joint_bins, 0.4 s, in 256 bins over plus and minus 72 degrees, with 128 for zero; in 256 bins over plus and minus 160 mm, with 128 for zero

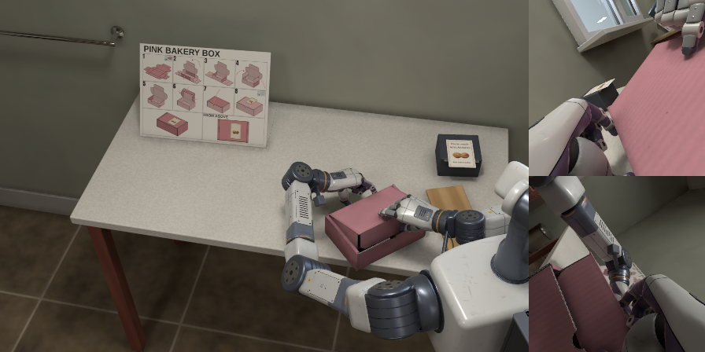R joints 63 33 -91 128 -7 -55 56, 469 59 114, 59 25 -76, 40 73 55, 36, tips 15 12 124, 15 82 125, 6 43 75, -10 40 66, -21 39 60. L joints 49 20 -32 56 102 -82 -69, 611 86 47, -14 -49 -86, -13 87 -47, 33, tips 15 -13 124, 15 -80 125, 6 -43 74, -10 -41 66, -21 -39 60. Torso joints 646. Camera -640 586 1540, 69 -12 -72, -22 -97 -5

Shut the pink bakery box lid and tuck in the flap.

157 125 122 117 200 137 111 85 128 128 128 127 127 128 128 128 127 128 128 128 128 128 128 128 128 128 128 128 128 128 89 128 128 128 128 128 128 128 128 128 128 128 128 128 128 128 129
